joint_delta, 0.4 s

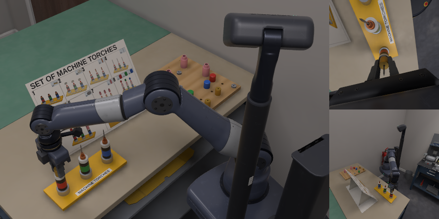R joints -60 54 46 0 80 138, 367 521 125, 0 0 -100, -98 -20 0, 24. Torso joints 520. Base. Camera -514 693 1147, 62 -40 -67, -54 -84 0

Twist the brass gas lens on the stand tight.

R500497506500493508511 B500500500
